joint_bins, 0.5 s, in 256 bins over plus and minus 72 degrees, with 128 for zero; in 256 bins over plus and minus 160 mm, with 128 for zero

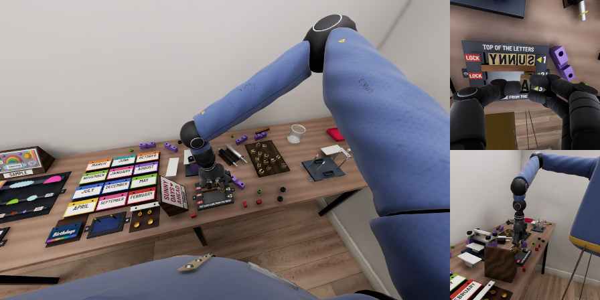R joints 102 -4 -117 120 -70 -2 -82, 491 115 81, 8 -16 -98, 37 -91 18, 11, tips 0 -18 159, 15 16 160, -15 16 160. Torso joints 808. Base. Camera 134 14 755, 66 12 -74, 18 -98 0

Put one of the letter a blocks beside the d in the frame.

126 126 127 127 128 127 128 0 128 128 128 128 128 128 128 128 128 128 128 128 128
